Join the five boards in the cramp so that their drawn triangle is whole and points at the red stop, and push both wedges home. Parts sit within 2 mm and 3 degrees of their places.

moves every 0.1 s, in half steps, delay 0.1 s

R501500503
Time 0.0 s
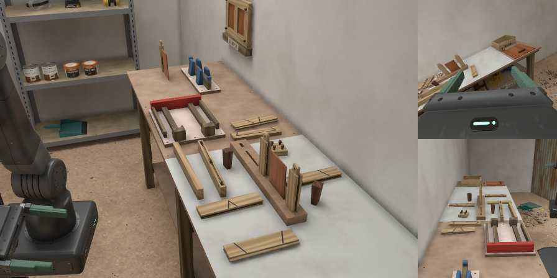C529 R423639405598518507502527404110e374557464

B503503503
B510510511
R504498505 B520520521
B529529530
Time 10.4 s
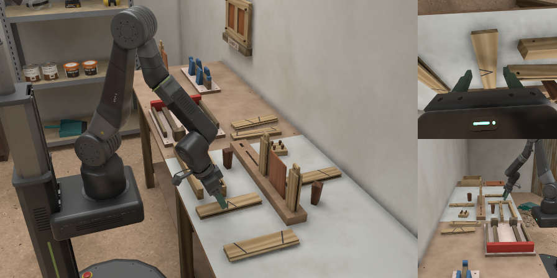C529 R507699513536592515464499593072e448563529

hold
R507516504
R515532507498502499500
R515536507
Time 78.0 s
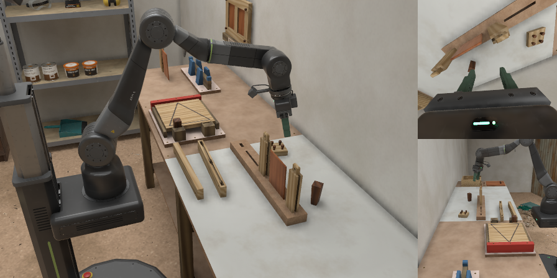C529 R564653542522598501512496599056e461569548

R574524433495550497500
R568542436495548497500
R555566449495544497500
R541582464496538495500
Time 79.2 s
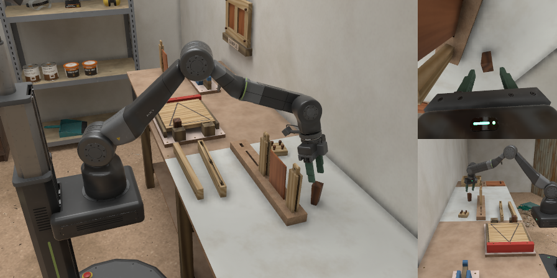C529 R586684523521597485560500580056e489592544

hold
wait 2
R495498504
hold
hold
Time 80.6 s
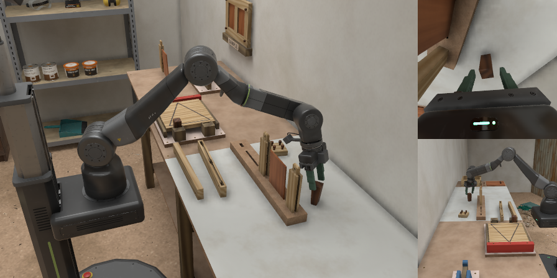C529 R587693522521597485560500580056e492596544

R502518497500500500463
R501508498
hold
hold
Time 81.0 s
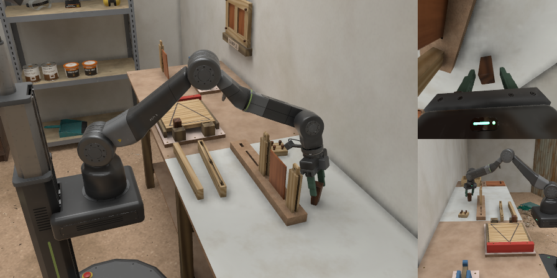C529 R588697522520597485560500580056e494599544

hold
hold
R497496501
R497482501
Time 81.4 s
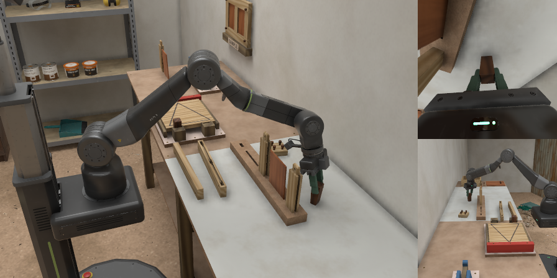C529 R588697522521597485560500580029e494599544

R497462501
R499438502
R496420502500498500500
R496396502498488499500
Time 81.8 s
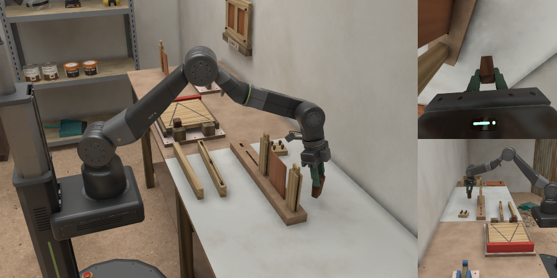C529 R588687522521597485560500580029e492596544

R496378502498474499500
R492370509500462500500
R482370522500454500500
R465384546498448499500
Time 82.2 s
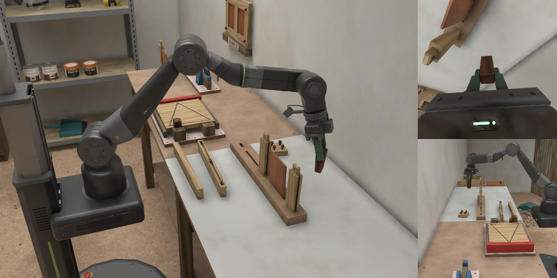C529 R587661523524596489541500591029e484587543

R444402571499448497500
R429428593501448498500
R421450602500448500500
R416472606500448500500
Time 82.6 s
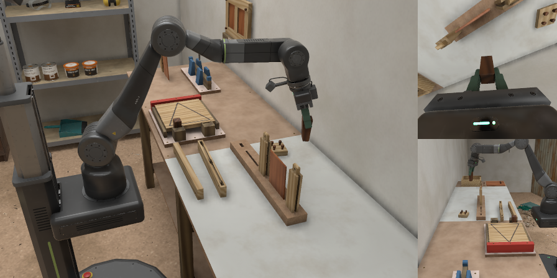C529 R575642539528596500502500600029e469574546

R414486609500448500500
R413492611500446500500
R413496611503446499500
R411498610503448499500
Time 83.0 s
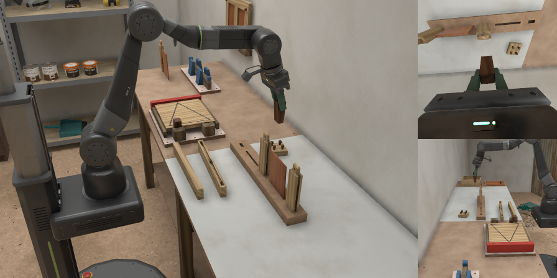C529 R554639566526596512457500590029e448563552

R411500610501448498500
R413500611500446500500
R413500611502446501500
R413498611503448499500
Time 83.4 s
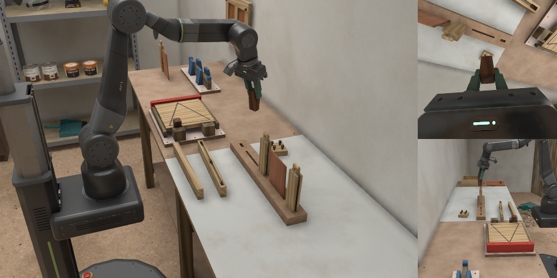C529 R537639587521596521429501570029e438559554

R412498608503448499500
R412498608502446501500
R414500609502446501500
R414506609502446501500
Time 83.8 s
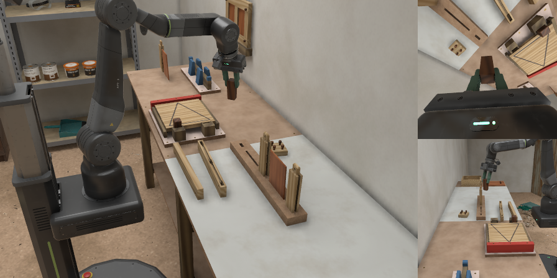C529 R518639611511595528407500536029e430558557

R415516607502446501500
R424546597503448502500
R435576582503448502500
R456600560503452499500
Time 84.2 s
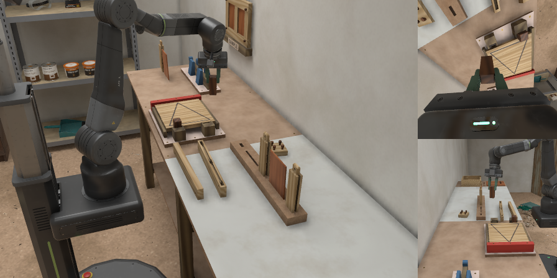C529 R500646633499595531400500496029e429558563

R472612537503458499500
R485602517502472501500
R494580506500486500500
R498556499500494500500
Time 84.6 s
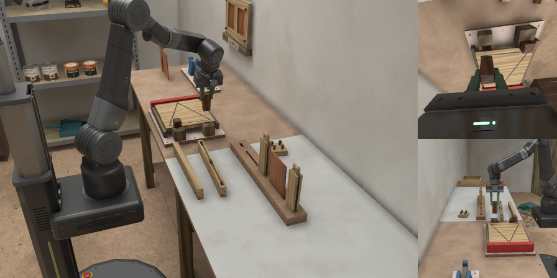C529 R494668641490595531405500470029e436563574

R499538497
R499522497
R499512497
hold
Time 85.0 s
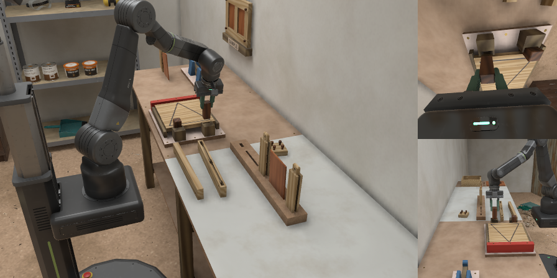C529 R494676641489595531405500468029e440566578

hold
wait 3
R499498494
hold
hold
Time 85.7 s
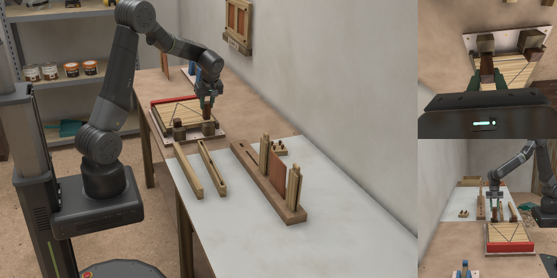C529 R494677641489595531405500468029e440566578

hold
R498512499
R498524499501500498500
R500532500
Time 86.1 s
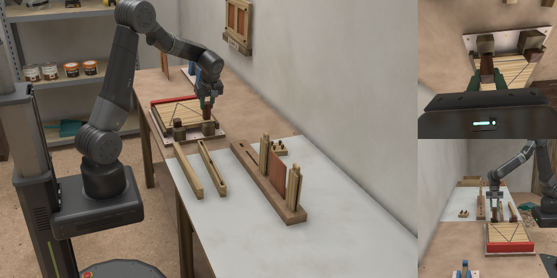C529 R494678641489595531405500468029e440566578

R497536501
R497534501
R497534501
R497540501
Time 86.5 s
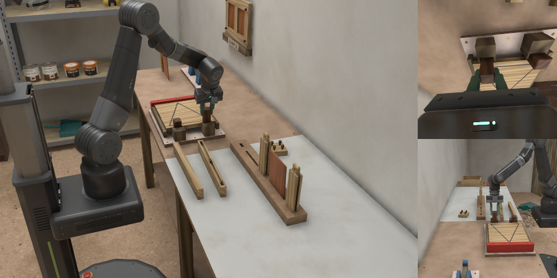C529 R494685641490594531405501468029e443569582

R498540499
R498538499
R498534499
R498522499
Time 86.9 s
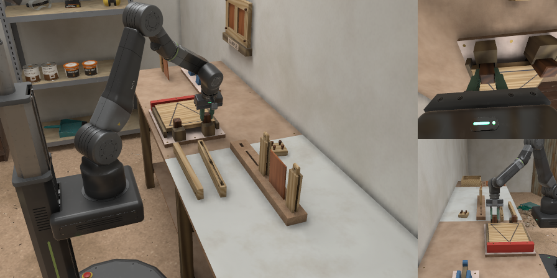C529 R494691642490594532405501468029e445571584

R499516497
hold
hold
R499508497
R499500497499500502517
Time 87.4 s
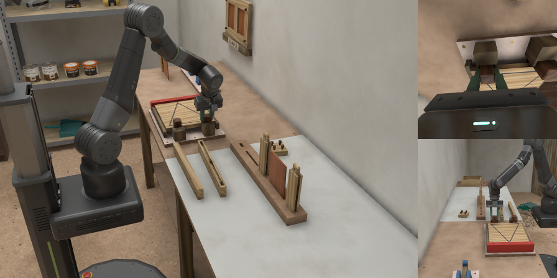C529 R494692642490594532405501468029e446571585

R499498497
R499498497498500499500
hold
R498494499
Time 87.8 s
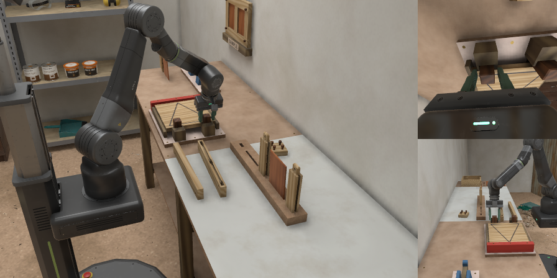C529 R494692642490595531405500468046e446571585

R499482497
R499466497500500500505
R500450493
R501436491500500500509
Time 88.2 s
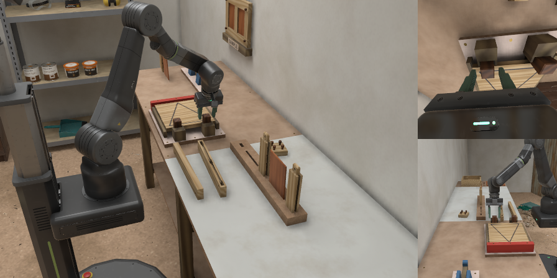C529 R494687641490595531405500468051e444570583

R503424488
R502420485500500500510
R502428485
R501440487
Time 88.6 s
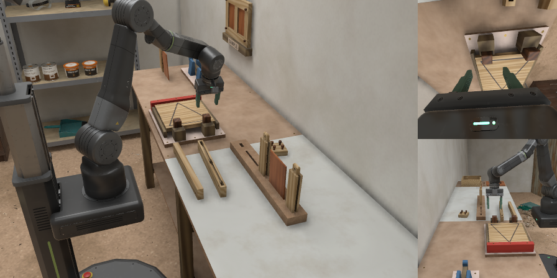C529 R495671639490595531405500468070e439565576

R502458489
R501472491
R500486496
hold
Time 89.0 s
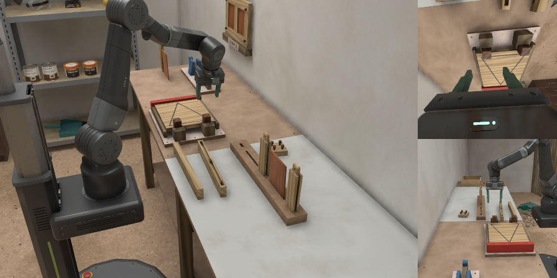C529 R496663637490595531405500468070e435562571

hold
R498498499
hold
hold
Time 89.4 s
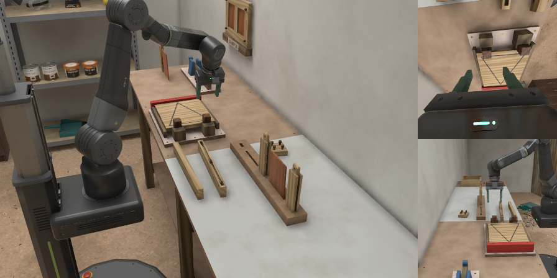C529 R496663637490595531405500468070e435562571

hold
hold
hold
